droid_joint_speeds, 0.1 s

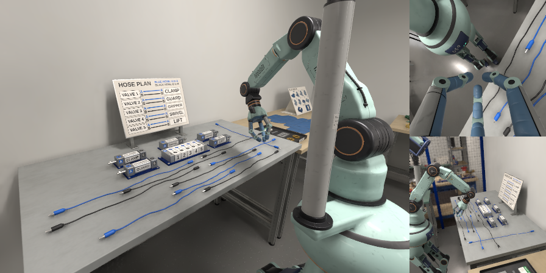R joints -6 27 101 3 83 -10, 330 54 997, -62 1 -78, 76 26 -60, 20, tips 0 -18 147, 15 9 146, -15 9 146. Torso joints 279. Base. Camera -370 608 1321, 87 -33 -36, -35 -94 3

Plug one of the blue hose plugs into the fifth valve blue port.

[0.00, 0.00, 0.00, 0.00, 0.00, 0.00, 0.86, 0.000, 0.000, 0.000, 0.000, 0.000, 0.000, 0.000, 0.000, 0.000, 0.000, 0.226, -0.158, 0.24]
